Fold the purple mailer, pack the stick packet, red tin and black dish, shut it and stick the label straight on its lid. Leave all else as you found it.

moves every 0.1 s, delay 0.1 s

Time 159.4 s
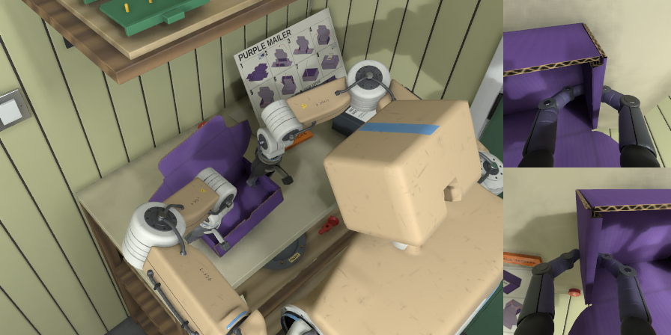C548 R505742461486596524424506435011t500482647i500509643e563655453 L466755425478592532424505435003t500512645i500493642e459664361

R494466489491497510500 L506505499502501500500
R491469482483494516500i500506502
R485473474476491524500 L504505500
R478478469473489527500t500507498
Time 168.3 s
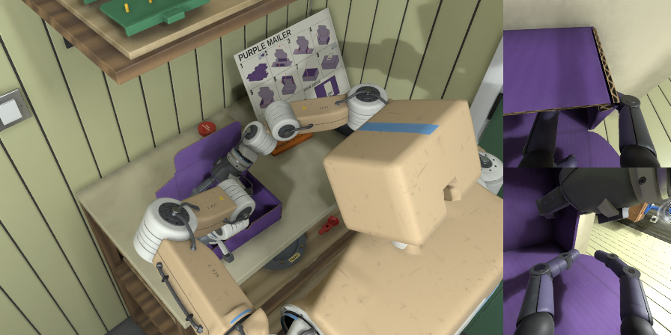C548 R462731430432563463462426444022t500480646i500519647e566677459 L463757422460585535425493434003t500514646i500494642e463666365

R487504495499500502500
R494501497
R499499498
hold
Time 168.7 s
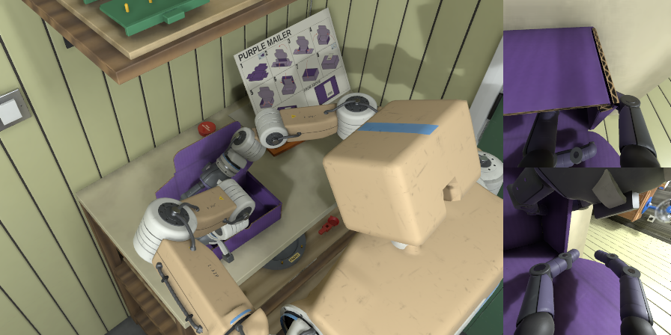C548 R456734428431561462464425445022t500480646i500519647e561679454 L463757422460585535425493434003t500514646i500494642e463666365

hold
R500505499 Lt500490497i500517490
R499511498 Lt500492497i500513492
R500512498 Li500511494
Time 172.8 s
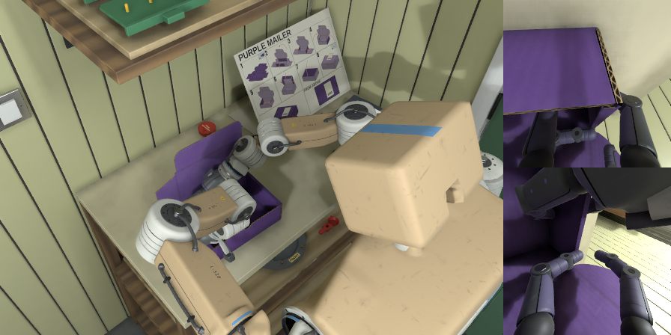C548 R456740429429559461466424445016t500486643i500519647e561684454 L464757422461585535425493434013t500519647i500490643e463666365

R502500499 L499497498497501495500t500503500i500492502
R502496499 L498496498497501494500t500500501
R502492501t500466502 L499496499497501494500
R507489504t500473502 L500496499497501494500
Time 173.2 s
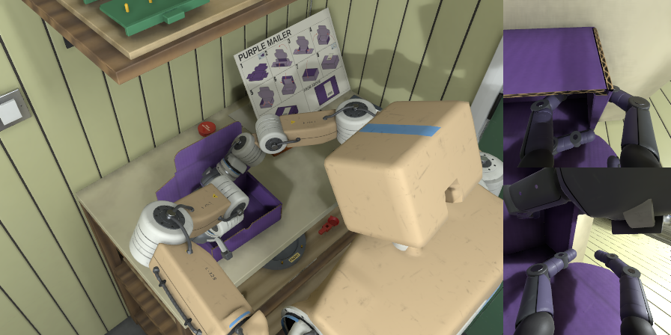C548 R456737428430560461465424445029t500473647i500519647e560682454 L464757422467589532424496435031t500525646i500477646e461665363

R515485508t500480501e512487512 L500496499498501494500
R521479509t500521499 L501496498499500495500
R524481510t500530498 L501497498499500497500
R523485510t500526497 L501499498
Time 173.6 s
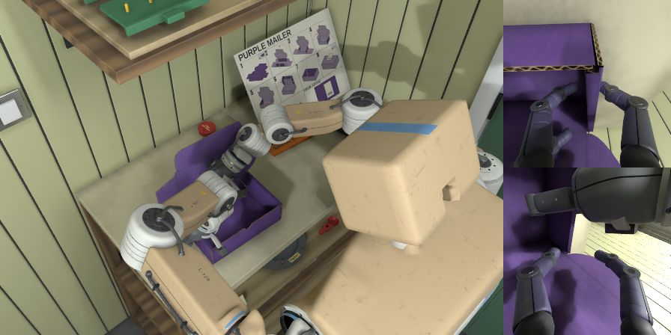C548 R460731431431561462464425445049t500454649i500519647e565677459 L463756422475592530423500436031t500524646i500477646e458664360

R520490509
R516493508t500505499
R513494506
R509496503
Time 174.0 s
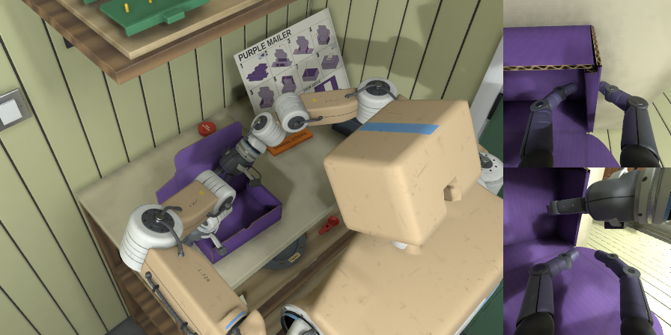C548 R469727436430561462464425445023t500479646i500519647e574675464 L464756422476593529423500436031t500524646i500477646e458664360

R505497501
hold
hold
hold
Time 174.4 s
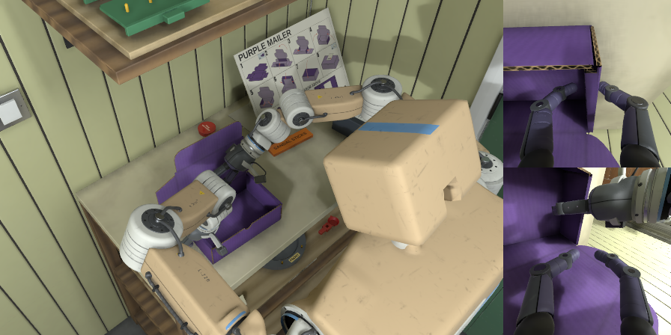C548 R471726437431561462464425445022t500480646i500519647e576674466 L464756422476593529423500436031t500524646i500477646e458664360

R515498507505502494500t500489500i500512500 L500493499498501498500t500497499i500503499
R531497516510505487500t500482500i500519500 L499488498496501497500t500492498i500511497
R542496522513507483500 L498483498495501496500t500496499i500505499
R546497523514507480500e506463498 L499479498494501495500t500492498i500511497e505485501
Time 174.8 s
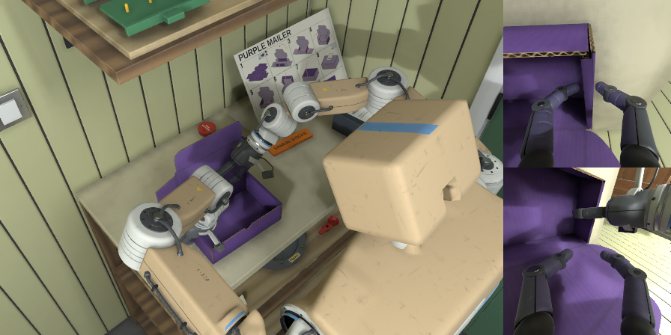C548 R479726442437572471453435441049t500467647i500532647e578670467 L463753421479594526423500437020t500519645i500483645e458663360

R546500523514506478500e499464493 L498474499494501495500t500503501i500495502
R545503524515506477500e493468489 L499469499494500495500
R541507522514505478500 L499471499496500495500
R537510520512505480500 L499477498497500495500
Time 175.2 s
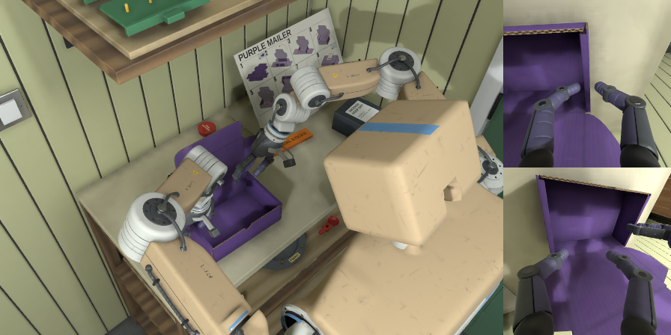C548 R498727453459591493433465435059t500462646i500538647e581656466 L463742421486597518422501437024t500521646i500481646e459656359

R530514517510504483500 L496487496498500496500
R524518514508503486500 L493495494499501497500
R518519511507502490500 L491500492500501498500
R514518508505501493500 L492500492501500498500
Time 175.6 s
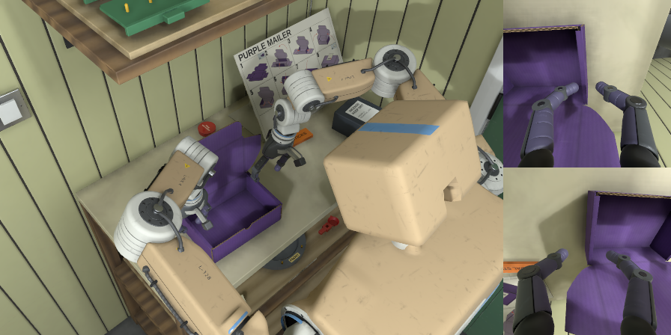C548 R510734460480598506424489436059t500462646i500538647e577652463 L460738420492598516422504438026t500522646i500479647e459653357

R509511504503501496500 L496499494
L499499497
hold
hold
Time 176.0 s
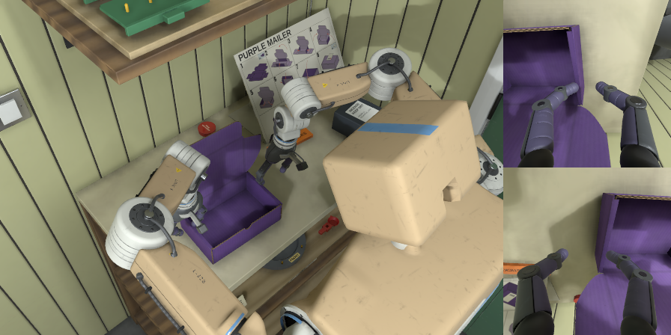C548 R513738462485598510423495436059t500462646i500538647e575654462 L459738418493598517422506438026t500522646i500479647e456653355

R501503499 L501504499
R501508499 L502508498
R501510499 L502509499
R501509499 L501508499
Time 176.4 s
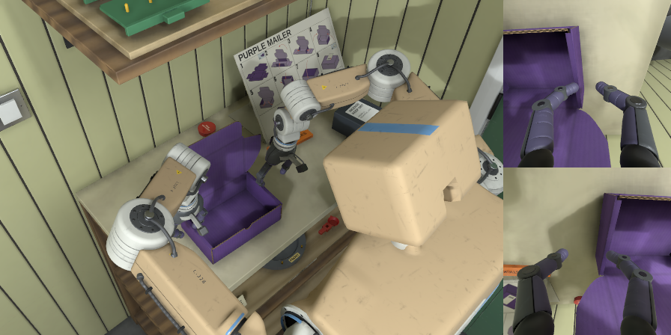C548 R514741463485598510423495436059t500462646i500538647e575655462 L459740418493598517422505438026t500522646i500479647e456654355

R501508499 L501508499
R501508499 L500510498
R501510500 L499512497i500498502
R501511500 L499513497i500497503
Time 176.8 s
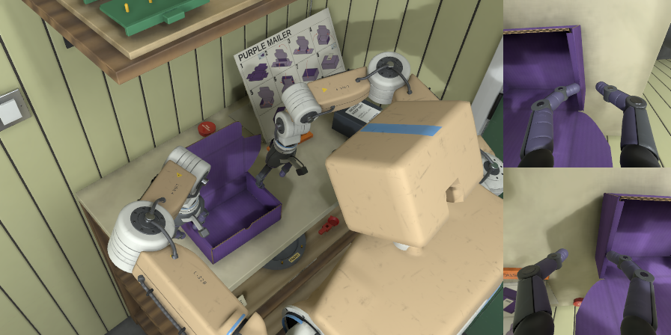C548 R513742462483598510423493436059t500462646i500538645e575657463 L459742419494598519422507438024t500522646i500481644e455656355

R502511500 Li500496504
Ri500500503 L498512496i500495505
Li500494506
Ri500499504 Li500493507
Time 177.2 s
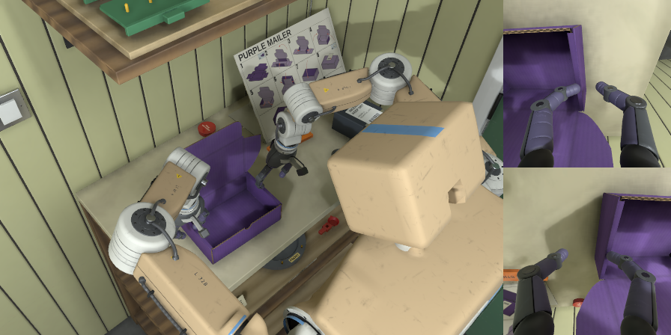C548 R513743462482598509423491436059t500462646i500538644e576658464 L460742419494598519422508438023t500522646i500482643e455657355

R502507499 L498510496i500492507
R502499499502500496500i500499505 L498501496i500491508
R501489500 L498491496
R501479499e496484493 L500482498i500491506
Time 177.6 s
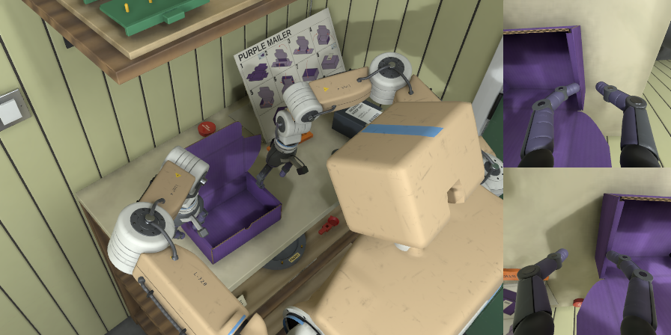C548 R513742462483598509423493436059t500462646i500538648e576657463 L459741418494598518422507438026t500522646i500479647e455656355

R502474497i500499500e498478492 L502477499i500495502
R503482497i500500498e499484494 L503482497i500504497
R502492498 L502491497i500506496
R501498499
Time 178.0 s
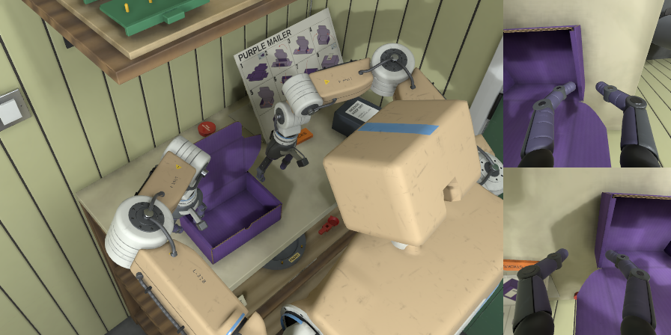C548 R514735462485598510423495436058t500462646i500537648e576650461 L459734418493598517422506438030t500522646i500476649e456651354

hold
hold
hold
L501499498
hold
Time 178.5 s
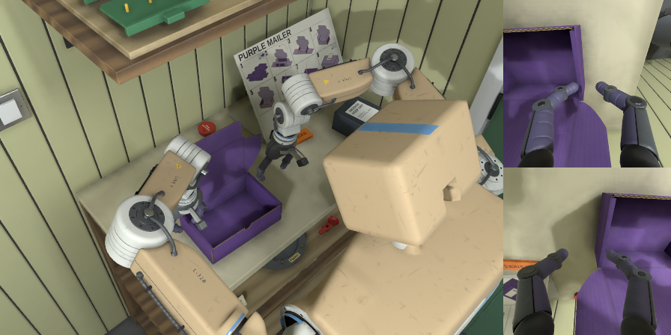C548 R514735462485598510423495436059t500462646i500538647e575650461 L459734418493598517422505438027t500522646i500478647e456651354

hold
hold
B499498506
B497494517
B496490529
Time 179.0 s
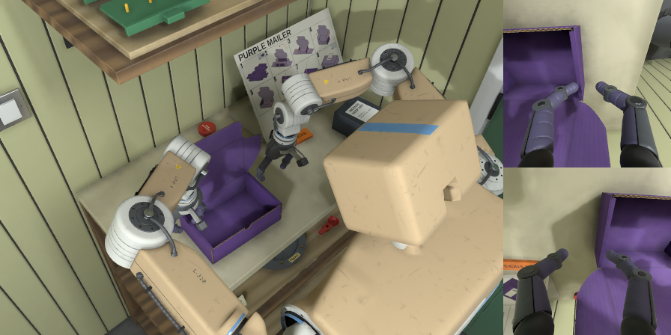C548 R513735462485598510424495436059t500462646i500538647e575650461 L459734417493598517422505437027t500522646i500478647e456651354

B494486540
B493482552
B492479561
B491477567
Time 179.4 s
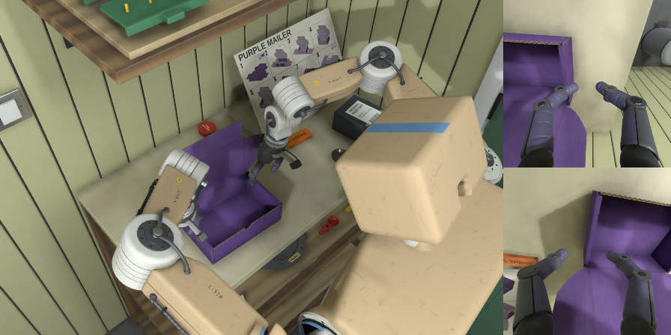C548 R506734458484598509431495427059t500462646i500538647e568650464 L457734407491598516430506429027t500522646i500478647e462651343

B489474575
B489473579
B489472580
L501499499 B489472580
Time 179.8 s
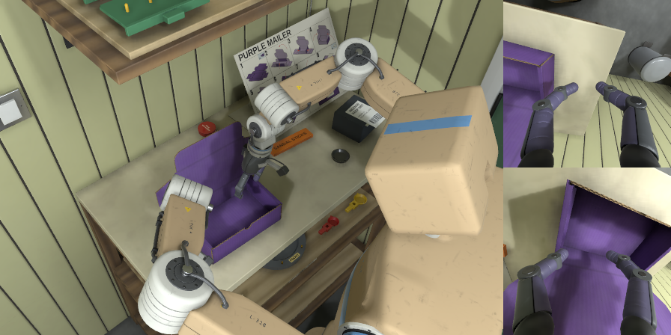C548 R496734448483598505448495415059t500462646i500538647e554650467 L458734388488598514446506416027t500522646i500478647e476651327

B490473577
B490475573
B491477567
B492480557
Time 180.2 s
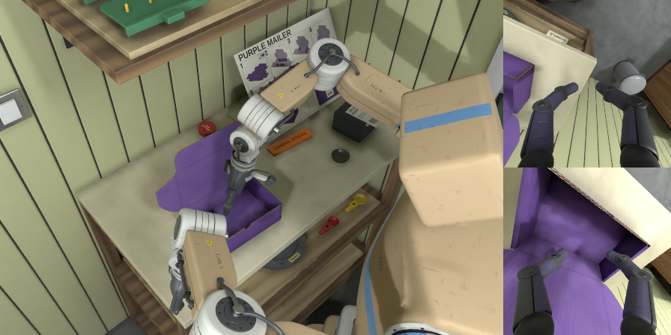C548 R486735435482598501469495405059t500462646i500538647e539650466 L463734368485598511467506406027t500522646i500478647e495651312

B493484547
B495487538
B497491525
B498495513
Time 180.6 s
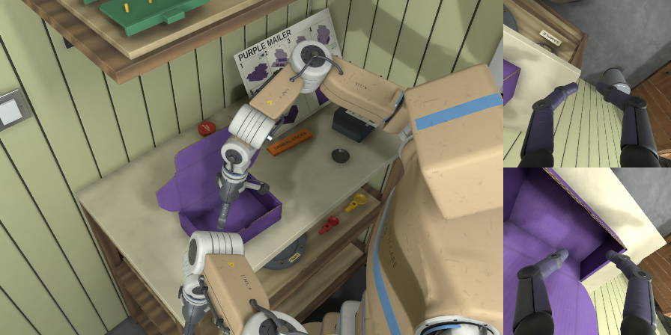C548 R482735426482598498483495402059t500462646i500538647e530650464 L469734356484598509481505402027t500522646i500478647e508651306

hold
hold
hold
hold
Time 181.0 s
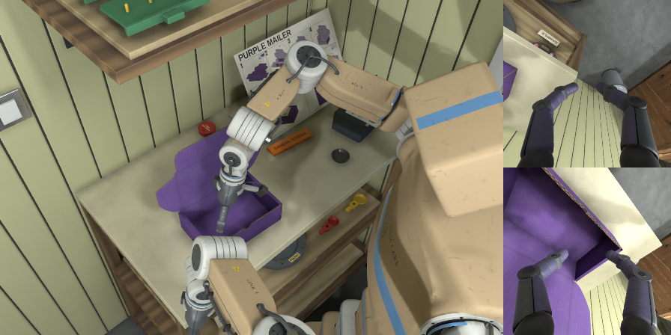C548 R481735424482598498485495401059t500462646i500538647e528650464 L470734354484598508483505402027t500522646i500478647e510651305

R513498511500496499500t500501500i500499500
R526498522501492499500
R538499532501489498500
R545499538502487497500
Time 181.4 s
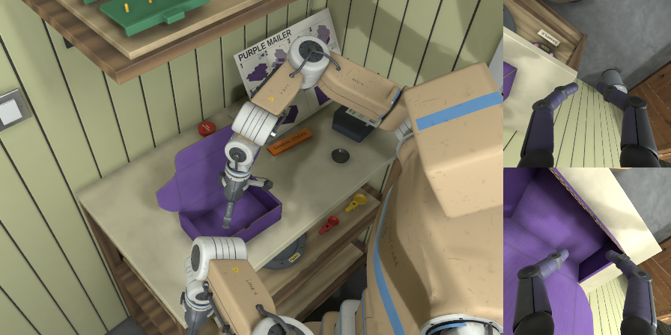C548 R486734429483598497490496401058t500463646i500537647e531649470 L470734354484598508483506402027t500522646i500478647e510651305

R550499544502486496500
R553499547502484496500e538494544
R554499549502483495500e545492542
R555498549503483495500
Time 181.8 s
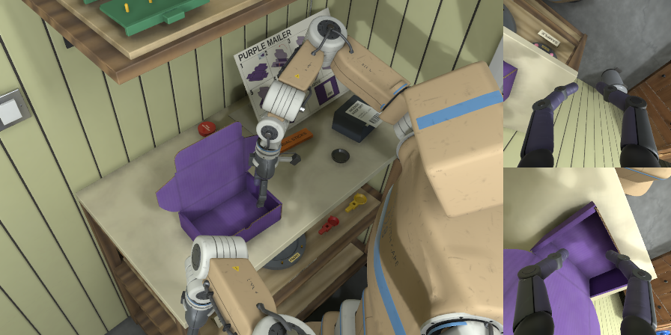C548 R506734447487599497511498401057t500463646i500537647e544648490 L470734355484598508483505402027t500522646i500478647e510651305

R550499545503485496500
R546499545503486496500
R537499545502488496500
R526498546502489496500e539516519
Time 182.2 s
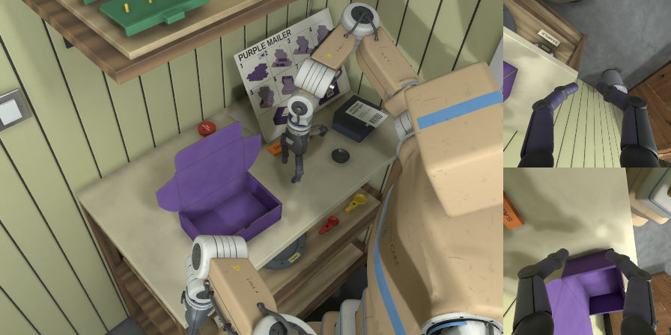C548 R527734467492600497533500406057t500463646i500537647e566651507 L470734355484598508483505402027t500522646i500478647e510651305

R514499555503489496500e533509512
R504499565503490497500e525500505
R496498572502491497500e515496502
R491498572502492498500e501495499
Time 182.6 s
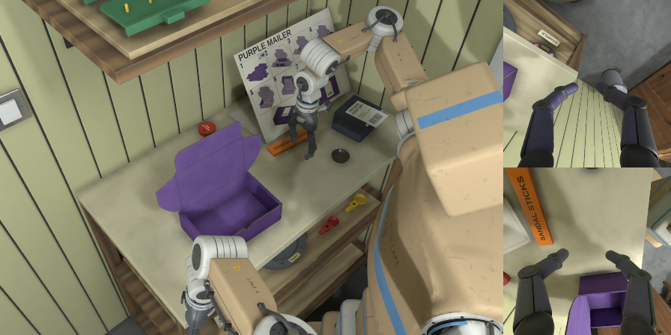C548 R533735490497600498547499412057t500463646i500537647e582657514 L470734355484598508483505402027t500522646i500478647e510651305

R491499564503493498500
R494498550503494499500
R497497530
R500497511503499500500
